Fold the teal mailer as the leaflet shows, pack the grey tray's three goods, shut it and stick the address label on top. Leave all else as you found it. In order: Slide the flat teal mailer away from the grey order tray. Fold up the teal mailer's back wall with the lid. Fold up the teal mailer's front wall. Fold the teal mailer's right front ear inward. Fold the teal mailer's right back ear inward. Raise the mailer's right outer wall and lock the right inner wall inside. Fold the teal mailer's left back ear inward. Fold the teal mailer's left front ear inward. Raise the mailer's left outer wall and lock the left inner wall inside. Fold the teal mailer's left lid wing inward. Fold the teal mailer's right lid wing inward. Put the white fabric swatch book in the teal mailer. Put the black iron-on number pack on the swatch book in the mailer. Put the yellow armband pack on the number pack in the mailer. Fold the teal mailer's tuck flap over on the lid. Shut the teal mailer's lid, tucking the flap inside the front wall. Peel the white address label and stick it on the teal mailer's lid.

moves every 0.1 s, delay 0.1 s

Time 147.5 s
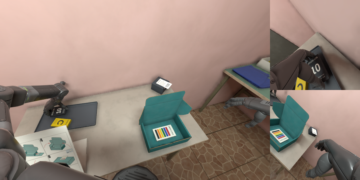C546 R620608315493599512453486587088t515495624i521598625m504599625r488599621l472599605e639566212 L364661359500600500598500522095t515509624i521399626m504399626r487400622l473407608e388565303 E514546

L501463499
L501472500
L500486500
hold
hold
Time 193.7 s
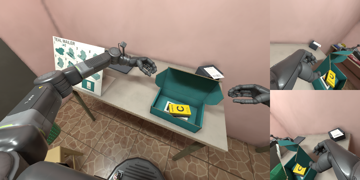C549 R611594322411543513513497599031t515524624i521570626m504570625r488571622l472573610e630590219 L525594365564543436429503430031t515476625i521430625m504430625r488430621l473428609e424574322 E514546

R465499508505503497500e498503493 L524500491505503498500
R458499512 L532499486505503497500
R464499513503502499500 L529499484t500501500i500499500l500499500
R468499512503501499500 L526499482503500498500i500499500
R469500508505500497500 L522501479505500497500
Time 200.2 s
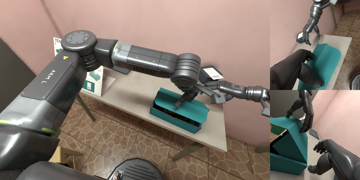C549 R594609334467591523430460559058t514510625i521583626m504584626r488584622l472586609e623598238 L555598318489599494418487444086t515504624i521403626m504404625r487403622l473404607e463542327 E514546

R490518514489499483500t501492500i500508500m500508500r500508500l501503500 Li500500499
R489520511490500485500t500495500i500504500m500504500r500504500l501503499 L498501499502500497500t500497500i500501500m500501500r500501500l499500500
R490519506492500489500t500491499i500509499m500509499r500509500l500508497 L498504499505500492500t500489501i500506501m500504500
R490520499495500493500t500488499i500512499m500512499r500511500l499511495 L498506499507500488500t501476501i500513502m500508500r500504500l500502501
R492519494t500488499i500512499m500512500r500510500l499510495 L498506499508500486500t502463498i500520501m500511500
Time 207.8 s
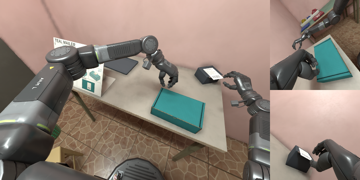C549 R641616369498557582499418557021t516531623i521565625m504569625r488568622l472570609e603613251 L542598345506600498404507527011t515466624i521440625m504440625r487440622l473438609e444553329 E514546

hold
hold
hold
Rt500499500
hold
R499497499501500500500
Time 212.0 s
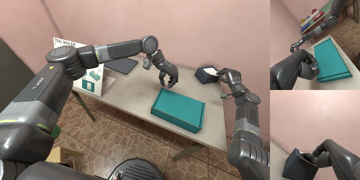C549 R638614383499553585500415553000t515542624i521552626m504553624r488549621l473549609e598607265 L542598345506600498404507527011t515466624i521440625m504440625r487440622l473438609e444553328 E514546

R498472500e511496495
R499469499
R499467498
R500463496
R499464496
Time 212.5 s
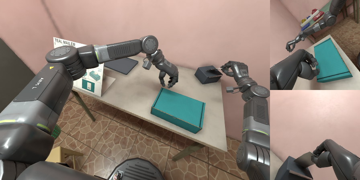C549 R638602383499553585500415553000t515542624i521552626m504554625r488548621l473549609e603605263 L542598345506600498404507527011t515466624i521440625m504440625r487440622l473438609e444553329 E514546

R499475496
R498488498
Rt501512495i499488495m500496498
hold
hold
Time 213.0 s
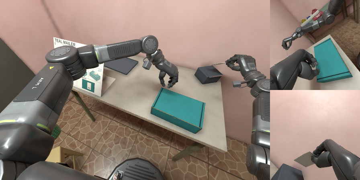C549 R638592382499553585500415553000t515542624i520552626m504554624r488548621l473549609e607603261 L542598345506600498404507527011t515466624i521440625m504440625r487440622l473438609e444553329 E514546

R499498499e505497498
Re512493494
Re517489491
Re518487491
Re517487492
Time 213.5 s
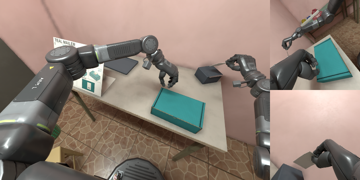C549 R638592382499553585500415553000t514542623i520551626m504553624r488548621l473549609e611601259 L542598345506600498404507527011t515466624i521440625m504440625r487440622l473438609e444553329 E514546

Re515487494
Re513487495
Re511488496
R491499493501501499500 L504498498
R475500480503505498500 L515497496e516497501
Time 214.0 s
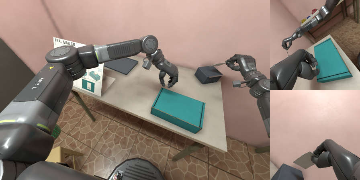C549 R638592382499553585500415553000t514542623i520551626m504553624r488548621l473549609e618595255 L542598345506600498404507527011t515466624i521440625m504440625r487440622l473438609e444553329 E514546

R458502468506509498500 L526495493500501500500e528495501
R451502461507511498500e505518455 L532495492e532495500
R450502461507511498500e498519463 L527495493
R450503462507511497500 L515497496
R450503464507511497500
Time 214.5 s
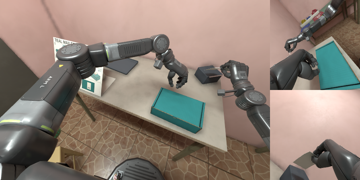C549 R622593369512546588504411546000t514542623i520551626m504553624r488548621l473549609e621600238 L553597342506600498404506528011t515466624i521440625m504440625r487440622l473438609e454551329 E514546

R450502463507511498500 L498499500500500499500
R451501463507511498500m501495498 L498499500
R452502463508511497500
R452502463508512497500
R452502463508512497500
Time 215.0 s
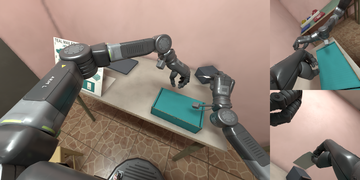C549 R600595352530536589508407535000t514541623i520551626m504553624r488548621l473549609e613612228 L554596342507600498404507528011t515466624i521440625m504440625r487440622l473438609e455552329 E514546

R451502463507512498500
R452502464507511497500
R451503464507511497500
R451503464508512497500
R452504466507512497500
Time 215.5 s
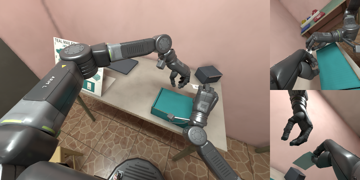C549 R579596334547524585510403523000t514541623i520551626m504553624r488548621l473549609e595625222 L555596343507600498404507528011t515466624i521440625m504440625r487440622l473438609e456552329 E514546

R456506468507511497500
R464511474505508498500
R476519483504505498500
R487521492
R495514498501501499500
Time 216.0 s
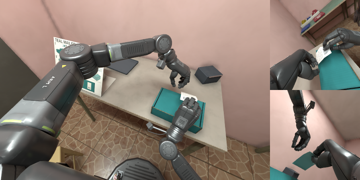C549 R561600320560515579510401512000t514541623i520551626m504553624r488548621l473549609e578632217 L555596343507600498404507528011t515466624i521440625m504440625r487440622l473438609e456552329 E514546

hold
hold
hold
hold
R500499499
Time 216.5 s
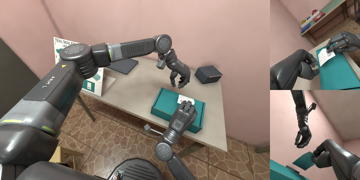C549 R560604320561514578509401511000t514541623i520551626m504553624r488548621l473549609e577632217 L555596343507600498404507528011t515466624i521440625m504440625r487440622l473438609e456552329 E514546

R500500500t501511496m500495497
hold
R500500500
hold
hold
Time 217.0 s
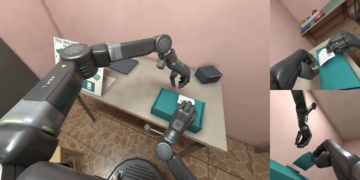C549 R560604320561514578509401511000t514541623i520551626m504553624r488548621l473549609e577632217 L555596343507600498404507528011t515466624i521440625m504440625r487440622l473438609e456552329 E514546

R501505502500499500500 L517507491
R503511505500497500500 L533514483
R503514504 L541521478
R502513500e506498501 L534521482
R498511497 L521523488
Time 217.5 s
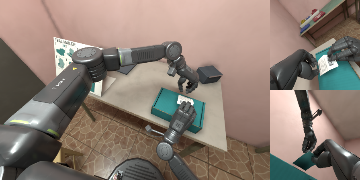C549 R561608321559514580509401511000t514541623i520551626m504553624r488548621l473549609e578632217 L566602337506600498404507528011t515466624i521440625m504440625r487440622l473438609e464554328 E514546

R497509497500500499500 L509524494e510510497
R497505498 L501525499
R498502499 L499524499
L499522500
L500520499
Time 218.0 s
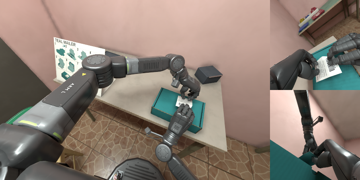C549 R560612321559514580508401511000t514541623i520551626m504553624r488548621l473549609e579631217 L570614335507600498404507528011t515466624i521440625m504440625r487440622l473438609e470560326 E514546

L500516500
Rt501509497i500491497m500496498 L499513499
Rt500503499i500497499m500499499 L499512499
Rt500500499i500501500m500501500r500501500l500501500
Rt500499500i500502500m500501500r500502500l500502500
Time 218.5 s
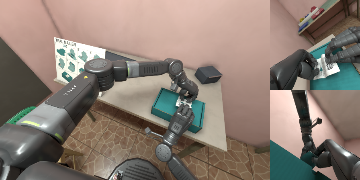C549 R561612321559514580508401511000t514540624i520551626m504553624r488548621l473549609e580632217 L570618336507600498404507528010t515465624i521440625m504440625r487440622l473438609e471563326 E514546

Rt500499500i500503500m500502500r500503500l500503500 Lt499502501
Rt500498500i500503500m500503500r500503500l500503500
Rt501495500i500507500m500505500r500507500l500505500 Lt499503501
Rt501493501i500507500m500504501r500509501l499510500
Rt501493501m500503501r499509501l498509500 Lt499503502
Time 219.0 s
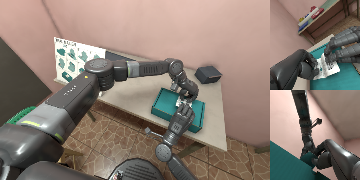C549 R561612321559514580508401511006t514536624i520557625m504558624r488554620l473554609e580632217 L570618336507600498404507528010t515465624i521440625m504440625r487440622l473438609e471563326 E514546

Rt502494501i501503500m500502501l500507500 Lt499503502
Rt502496500i501501500
Rt502497500 Lt499504501
R500500501m500501500r500501500l500501500
R499500498l500501500
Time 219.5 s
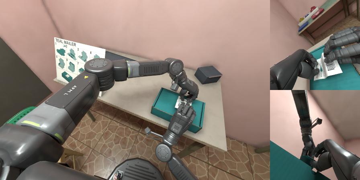C549 R561612321559514580508401511017t515529624i521561625m504560625r487561621l473563609e579632217 L571618336507600498404507528010t515465625i521440625m504440625r487440622l473438609e471563326 E514546

R497500494i500501500m500502500r500502500l500502500 Lt500504501
R495501492
R495501491t501498500i500503500m500503500r500503500l500503500
R494499489t501500500r500502500l500502500 Lt499505501
R492498485t499499500i500504500m500503500r500503500l500503500 L499510500
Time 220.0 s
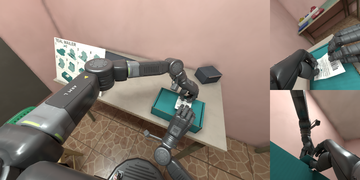C549 R559612317559514580508401511021t516527624i521563625m504563625r487564621l472566609e579632215 L571618336507600498404507528010t515465624i521440625m504440625r487440622l473438609e471563326 E514546

R489497479t499499500i500504500m500504500r500504500l500504500 L499500500
R490495473499499501500r500503500l500503500 L498491497
R508493466496495502500t500497500i500504500m500504500r500504500l500504500e525487468 L491489485e485488505
R529492461494490504500t500498500i500502500m500502500r500502500l500502500e552472459 L484492472t501501500e476486507
R546492464494489504500t500496500i500504500m500504500r500504500l500504500e568460460 L485507474t501497499
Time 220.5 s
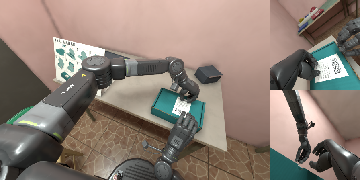C549 R557610304555517581509402515028t515525624i521568625m504568625r487569621l472571609e580630205 L568615332506600498404507528015t514470625i521440625m504440625r487440622l473438609e469561326 E514546

R552493471495492504500t500498500i500502500m500502500r500502500l500502500e566454468 L492516486
R557495482497496502500t500496500i500504500m500504500r500504500l500504500 L498516497
R559496489t500498500i500502500m500502500r500502500l500502500 L499507501
R561497494t500496500i500504500m500504500r500504500l500504500 L499498500t500499500
R558497495 L498489498
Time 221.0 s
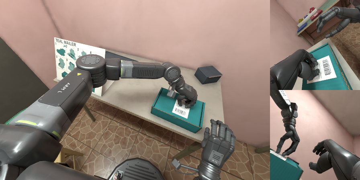C549 R583608294545525586512403522036t515521624i521572625m504573625r487573622l472575609e610609192 L566618327507600498404507528011t515466624i521440625m504440625r487440622l473438609e464561328 E514546

R539498497 L492487485
R517499498 L484492472
R502499499t500499500 L484508474e487495502
L491517488
L498516498
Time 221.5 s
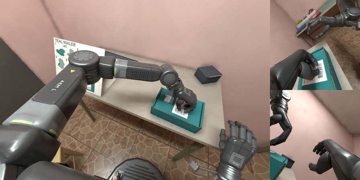C549 R595607293546525585512403522041t515519624i521575625m504575625r487576622l472577609e620595191 L561617319507600498404507528011t515466624i521440625m504440625r487440622l473438609e459558329 E514546

L500506500
L498496501
L494485503t500504501i500496500m500497500r500496500l500497500
L480476509t500505501
L464473514t500503500i500497500
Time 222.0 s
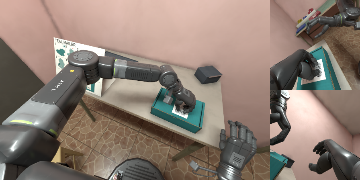C549 R596608293546525585512403522042t515519624i521575625m504575625r487576622l472577609e620595190 L559615319506600498404507528014t515468624i521438625m504439625r487438622l473436609e458557329 E514546

L451476519t500505500i500495500m500495500r500495500l500495500e453488501
L447477520t500502500i500498500m500498500r500498500l500498500e450489498
L447477521t500507500i500494500m500493500r500494500l500493500e451491495
L447477521t500502500i500499500m500498500r500498500l499498500e451494492
L447478521t500507500i500494500m500493500r500493500l499493500e454494490
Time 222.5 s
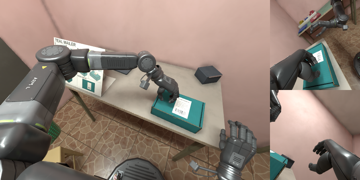C549 R596608293546525585512403522042t515519624i521575625m504575625r487576622l472577609e620596190 L537604328507600498404507528027t515474625i521432625m504432625r487432622l473430609e437552329 E514546

L449480520t500507500i500493500m500493500r500493500l500493500e459495489
L465485514
hold
hold
hold
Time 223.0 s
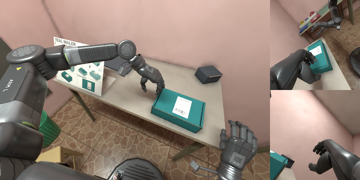C549 R596607293546525585512403522042t515519624i521575625m504575625r487576622l472577609e621595190 L521597334507600498404507528042t514481625i521425625m504425625r487424622l473422609e421550324 E514546

L500500500
hold
hold
R498500500 L498501501
hold
R499500500
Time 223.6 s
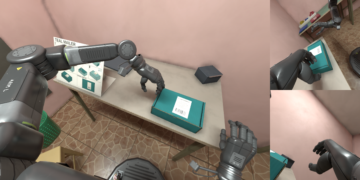C549 R596607293546525585512403522042t515519624i521575625m504575625r487576622l472577609e620595190 L521597335507600498404507528042t514481625i521425625m504425625r487424622l473422609e421550324 E514546

hold
hold
hold
hold
hold
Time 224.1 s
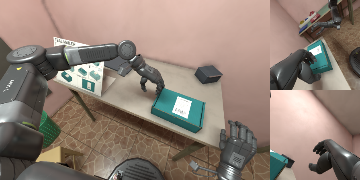C549 R596607293546525585512403522042t515519624i521575625m504575625r487576622l472577609e620595190 L521598335507600498404507528042t514481625i521425625m504425625r487424622l473422609e421550324 E514546

hold
hold
hold
hold
hold
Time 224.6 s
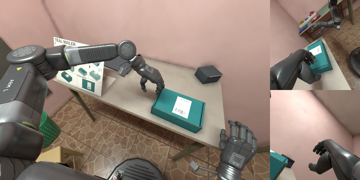C549 R596608293546525585512403522042t515519624i521575625m504575625r487576622l472577609e620595190 L521598335507600498404507528042t514481625i521425625m504425625r487424622l473422609e421550324 E514546

done
